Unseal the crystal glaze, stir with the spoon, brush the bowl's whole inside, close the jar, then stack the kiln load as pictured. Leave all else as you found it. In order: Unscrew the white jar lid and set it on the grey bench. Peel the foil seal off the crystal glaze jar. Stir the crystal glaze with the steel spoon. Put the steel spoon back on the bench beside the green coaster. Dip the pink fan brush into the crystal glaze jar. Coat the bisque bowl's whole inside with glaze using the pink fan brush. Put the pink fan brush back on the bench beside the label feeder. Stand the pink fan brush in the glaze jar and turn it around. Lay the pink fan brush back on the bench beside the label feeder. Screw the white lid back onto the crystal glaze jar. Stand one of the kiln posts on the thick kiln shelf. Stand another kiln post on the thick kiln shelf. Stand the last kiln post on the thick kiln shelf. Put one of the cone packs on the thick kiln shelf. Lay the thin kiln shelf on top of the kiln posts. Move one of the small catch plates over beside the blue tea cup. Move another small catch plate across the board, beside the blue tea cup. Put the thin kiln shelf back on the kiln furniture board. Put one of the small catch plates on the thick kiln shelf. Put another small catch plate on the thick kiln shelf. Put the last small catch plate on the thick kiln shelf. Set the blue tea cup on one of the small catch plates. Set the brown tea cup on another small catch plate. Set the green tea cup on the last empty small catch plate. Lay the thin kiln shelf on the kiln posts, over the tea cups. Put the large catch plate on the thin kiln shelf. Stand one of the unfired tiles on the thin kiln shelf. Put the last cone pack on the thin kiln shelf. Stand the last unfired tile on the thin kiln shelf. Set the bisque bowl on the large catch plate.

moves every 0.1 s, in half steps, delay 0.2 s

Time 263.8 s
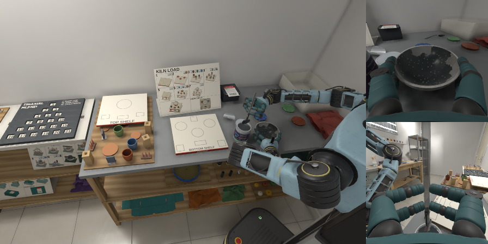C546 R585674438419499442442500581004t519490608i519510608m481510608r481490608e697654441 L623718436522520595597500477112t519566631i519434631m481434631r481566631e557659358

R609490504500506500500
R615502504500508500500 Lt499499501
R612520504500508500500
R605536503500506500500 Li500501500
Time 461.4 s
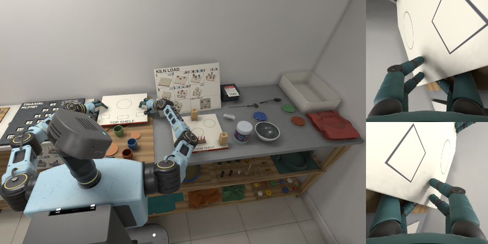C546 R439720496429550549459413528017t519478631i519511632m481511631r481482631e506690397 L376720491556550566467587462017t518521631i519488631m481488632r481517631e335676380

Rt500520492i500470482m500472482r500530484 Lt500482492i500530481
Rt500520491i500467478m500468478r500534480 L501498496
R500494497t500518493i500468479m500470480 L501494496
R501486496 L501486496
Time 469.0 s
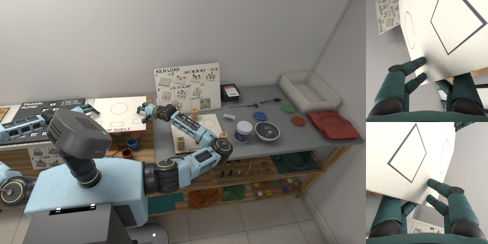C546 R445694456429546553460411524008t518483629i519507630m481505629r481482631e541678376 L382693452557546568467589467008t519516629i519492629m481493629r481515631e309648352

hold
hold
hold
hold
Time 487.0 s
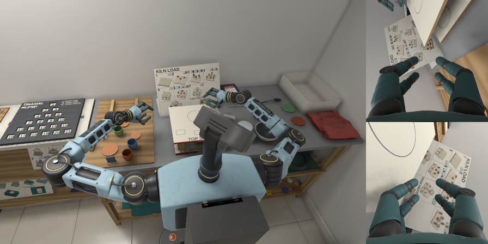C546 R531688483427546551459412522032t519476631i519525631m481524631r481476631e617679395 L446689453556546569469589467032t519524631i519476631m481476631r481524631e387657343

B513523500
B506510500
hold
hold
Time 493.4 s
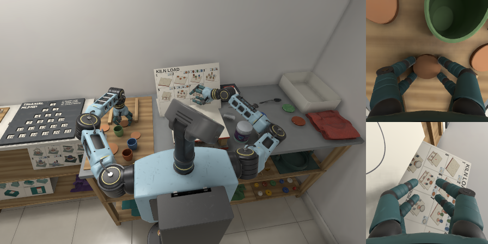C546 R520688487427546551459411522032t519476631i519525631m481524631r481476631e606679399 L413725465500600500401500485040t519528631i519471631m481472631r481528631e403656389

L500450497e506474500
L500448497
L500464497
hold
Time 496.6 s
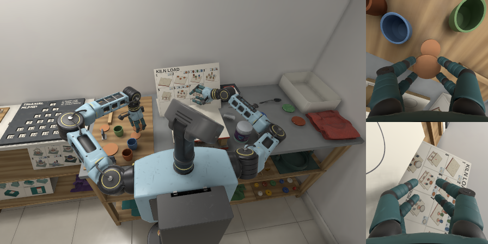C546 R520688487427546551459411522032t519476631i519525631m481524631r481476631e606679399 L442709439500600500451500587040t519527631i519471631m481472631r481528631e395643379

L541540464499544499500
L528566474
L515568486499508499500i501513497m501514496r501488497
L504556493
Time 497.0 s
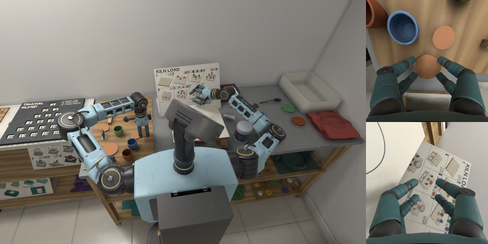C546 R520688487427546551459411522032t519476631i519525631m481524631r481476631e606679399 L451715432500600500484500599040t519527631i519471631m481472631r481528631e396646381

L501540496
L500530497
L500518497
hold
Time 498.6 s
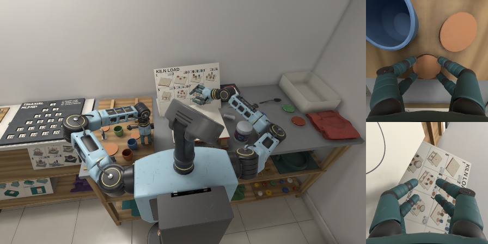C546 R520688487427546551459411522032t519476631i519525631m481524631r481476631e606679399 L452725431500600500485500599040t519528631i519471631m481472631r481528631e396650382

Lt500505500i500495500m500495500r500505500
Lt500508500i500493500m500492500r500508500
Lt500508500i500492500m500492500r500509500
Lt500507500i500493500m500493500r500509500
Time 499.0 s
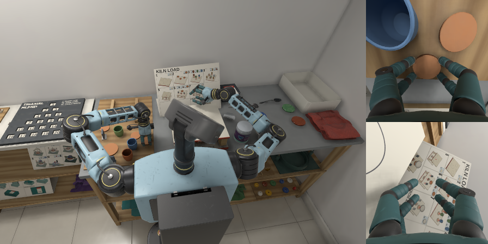C546 R520688487427546551459411522032t519476631i519525631m481524631r481476631e606679399 L452725431500600500485500599047t519531631i519468631m481469631r481530631e396650382

Li500495500m500495500
Lt499503501i500498500
L500496497r500502501
L500474497t500496500i500507500m500506500r500494500
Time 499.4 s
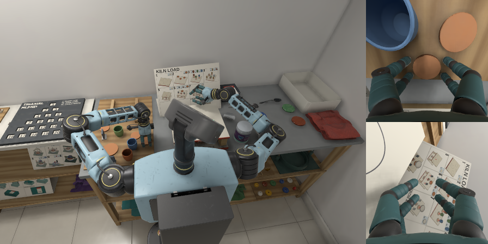C546 R520688487427546551459411522032t519476631i519525631m481524631r481476631e606679399 L451725431500600500485500599062t519539631i519461631m481462631r481539631e396650382

L499452499t500491499i500512499m500513499r500487499
L499456499t500489498i500515498m500516498r500483498
L500476497t500501500i500499500m500499500r500501500
Li500494501m500493501
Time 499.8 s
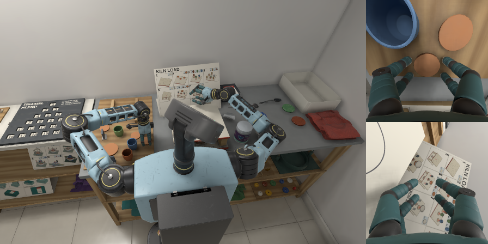C546 R520688487427546551459411522032t519476631i519525631m481524631r481476631e606679399 L451720431500600500485500599045t518532630i519470630m481471630r481530630e395648381

hold
hold
L500498497
hold
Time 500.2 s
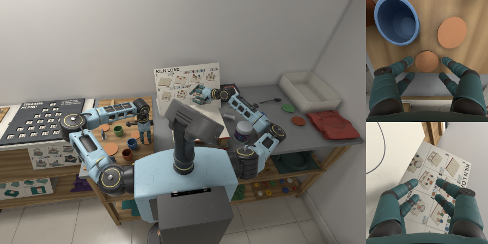C546 R520688487427546551459411522032t519476631i519525631m481524631r481476631e606679399 L451719431500600500485500599054t518536631i519465631m481465631r481535631e395647381

hold
hold
hold
L476460506500490500500t500501500i500498500m500499500r500502500
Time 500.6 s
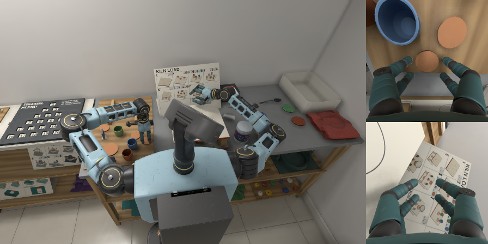C546 R520688487427546551459411522032t519476631i519525631m481524631r481476631e606679399 L451719431500600500485500599056t518536631i519464631m481464631r481536631e395647381

L451424515500478500500
L415418529500462500500i500499500r500501500e475474465
L389438537500448500500e475482465
L369462544500440500500
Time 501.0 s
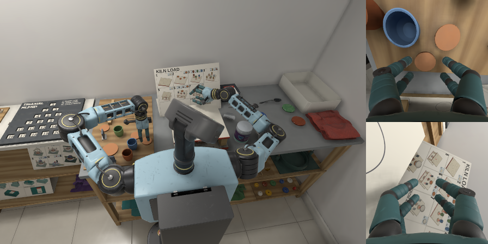C546 R520688487427546551459411522032t519476631i519525631m481524631r481476631e606679399 L446710433500600500477500597057t518537631i519463631m481464631r481537631e393644377

L362476546501436501500
L361488547500436503500
L361496544500436503500
L362506546500436503500
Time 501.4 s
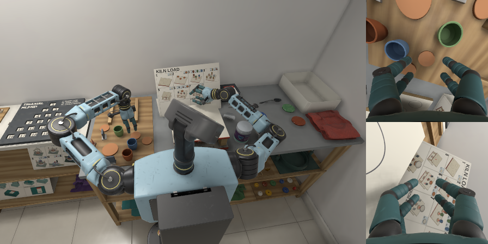C546 R520688487427546551459411522032t519476631i519525631m481524631r481476631e606679399 L423704441501600500443501582058t518537631i519463631m481463631r481537631e388644372

L362514546500436503500
L366530544500440503500
L378542541501448501500
L418536526503464503500
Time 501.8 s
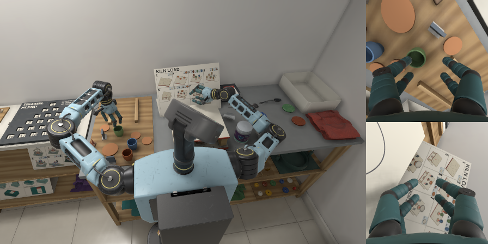C546 R520688487427546551459411522032t519476631i519525631m481524631r481476631e606679399 L398705450501600499416501554058t518537631i519463631m481463631r481537631e389648375

L461520511
hold
hold
L500498497
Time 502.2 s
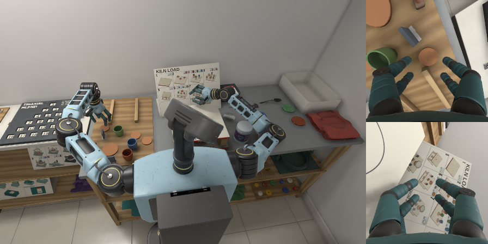C546 R520688487427546551459411522032t519476631i519525631m481524631r481476631e606679399 L385711455501600500407501536058t518537631i519463631m481463631r481537631e391651378

hold
hold
hold
hold
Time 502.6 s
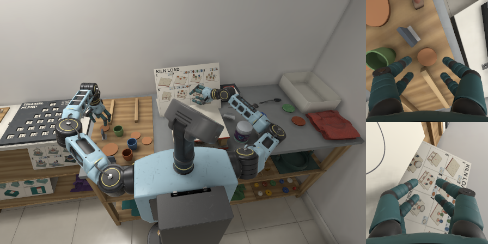C546 R520688487427546551459411522032t519476631i519525631m481524631r481476631e606679399 L385710455500600500407500536058t518537631i519463631m481463631r481537631e391651378

hold
hold
hold
hold
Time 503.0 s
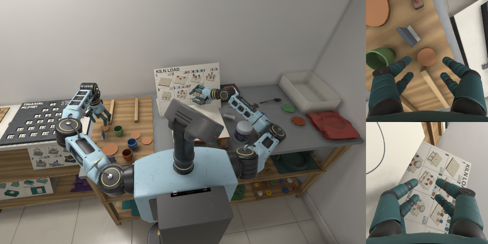C546 R520688487427546551459411522032t519476631i519525631m481524631r481476631e606679399 L385710455500600500407500536058t518537631i519463631m481463631r481537631e391651378

L499522499
L497546500
L496564499
L497564500500500500500
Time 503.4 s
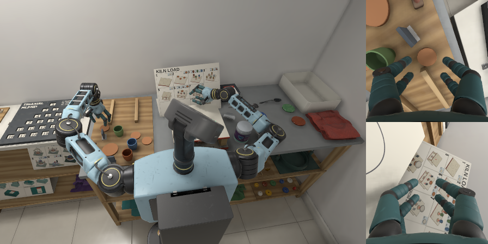C546 R520688487427546551459411522032t519476631i519525631m481524631r481476631e606679399 L385713455500600500407500536058t518537631i519463631m481463631r481537631e391652378

L500554497
L500542497
L500524497
hold
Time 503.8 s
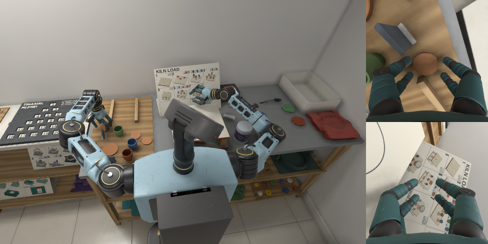C546 R520688487427546551459411522032t519476631i519525631m481524631r481476631e606679399 L384724455500600500407500536058t518537631i519463631m481463631r481537631e392657379

hold
hold
Lt500495500i500505500m500505500r500495500
hold
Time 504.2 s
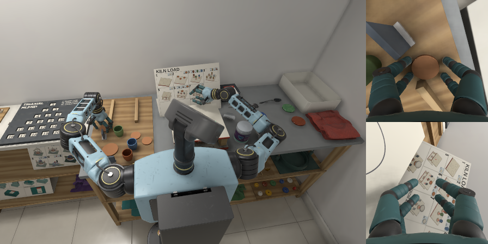C546 R520688486427546551459411522032t519476631i519525631m481524631r481476631e606679399 L384725455500600500407500536058t518537631i519463631m481463631r481537631e392657379

hold
Lt500495500i500505500m500505500r500495500
Lt500495500i500505500m500505500r500495500
Li500505500m500505500
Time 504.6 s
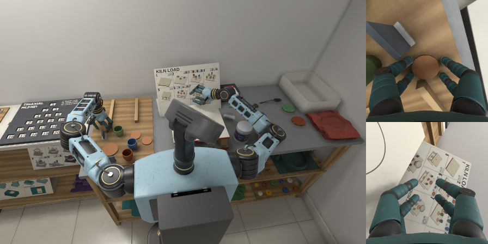C546 R520688487427546551459411522032t519476631i519525631m481524631r481476631e606679399 L384725455500600500407500536050t518533631i519466631m481466631r481533631e392657380

Lt500495500i500505500m500505500r500495500
Lt500495500i500505500m500505500r500495500
Li500505500m500505500
Lt500499500i500502500m500503500r500499500
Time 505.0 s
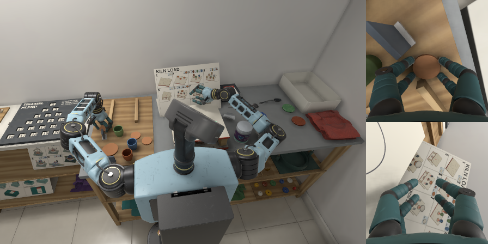C546 R520688487427546551459411522032t519476631i519525631m481524631r481476631e606679399 L384725455500600500407500536043t518528631i519469631m481469631r481528631e392657380

Lt500496499i500508498m500508498r500494499
Lt500493498i500513497m500513497r500489497
Lt500492498i500515497m500515497r500487497
L500496497t500492498i500513497r500487497e504492501
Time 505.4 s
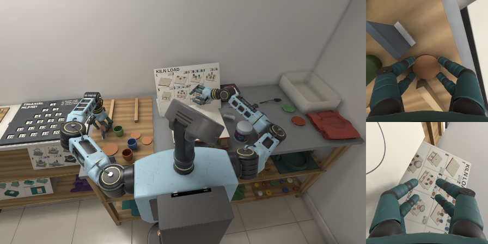C546 R520688487427546551459411522032t519476631i519525631m481524631r481476631e606679399 L384725455500600500407500536041t518528631i519470631m481470631r481528631e392657380

L498484496
L500462497m500513497
L501444496
L501452496
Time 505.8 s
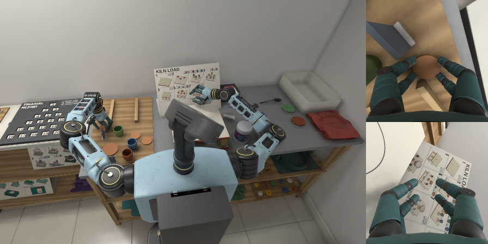C546 R520688487427546551459411522032t519476631i519525631m481524631r481476631e606679399 L384724455500600500407500536039t519527630i519471631m481471631r481527631e392655379

hold
hold
hold
hold
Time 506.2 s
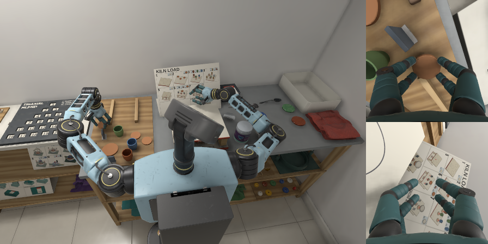C546 R520688487427546551459411522032t519476631i519525631m481524631r481476631e606679399 L384717455500600500407500536039t519527630i519471631m481471631r481527631e391653379

hold
hold
L503496497
hold
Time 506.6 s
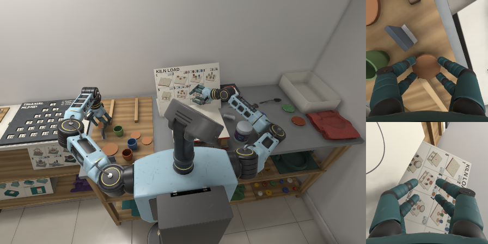C546 R520688487427546551459411522032t519476631i519525631m481524631r481476631e606679399 L384717455500600500407500536039t519527630i519471631m481471631r481527631e391653379

hold
L503498497
hold
hold
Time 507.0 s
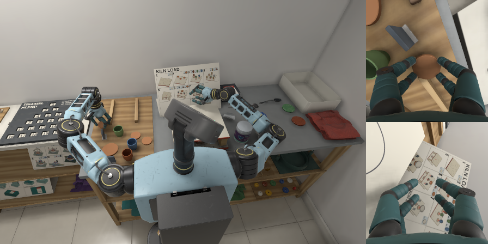C546 R520688487427546551459411522032t519476631i519525631m481524631r481476631e606679399 L384717455500600500407500536039t519527630i519471631m481471631r481527631e391653379

hold
hold
hold
hold
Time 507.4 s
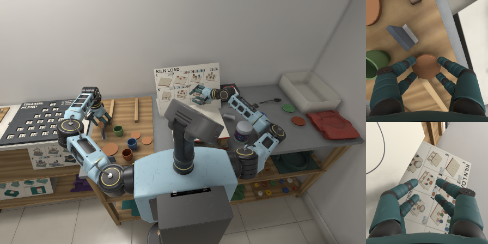C546 R520688487427546551459411522032t519476631i519525631m481524631r481476631e606679399 L384717455500600500407500536039t519527630i519471631m481471631r481527631e391653378

hold
hold
hold
hold
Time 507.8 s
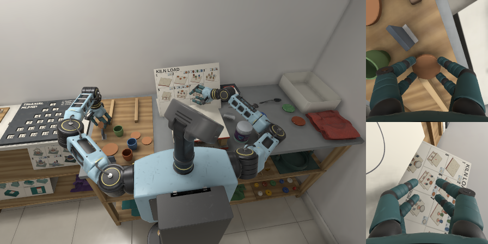C546 R520688487427546551459411522032t519476631i519525631m481524631r481476631e606679399 L384717455500600500407500536039t519527630i519471631m481471631r481527631e391653378

hold
hold
L503472494
L509446490500504500500
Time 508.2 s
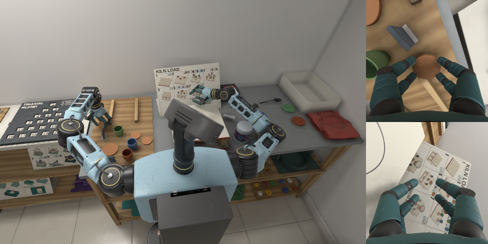C546 R520688487427546551459411522032t519476631i519525631m481524631r481476631e606679399 L384717455500600500407500536039t519527630i519471631m481471631r481527631e391653378

L535426473500518500500
L565422454500536500500
L588432434500550500500
L601448426499558499500
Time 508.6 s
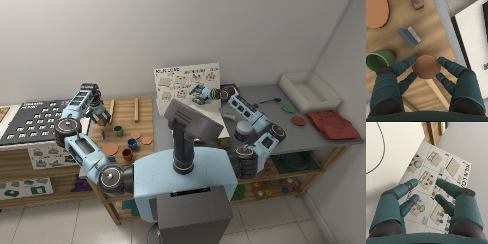C546 R520688487427546551459411522032t519476631i519525631m481524631r481476631e606679399 L390706451500600501411500545039t519527630i519471631m481471631r481527631e389648374

L608464422499560499500
L610476422497560500500
L612486420497560500500e490488475
L612492420497562497500e495488485
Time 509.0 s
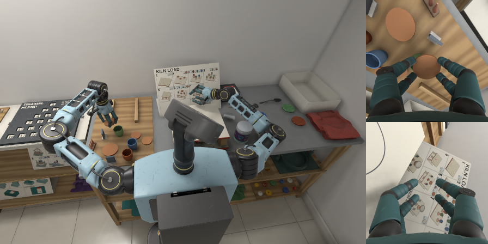C546 R520688487427546551459411522032t519476631i519525631m481524631r481476631e606679399 L406699440499600501429499571039t519527630i519471631m481471631r481527631e384645365

L610502419497562497500
L612508420497562497500
L612518420497562497500
L610528422497560497500
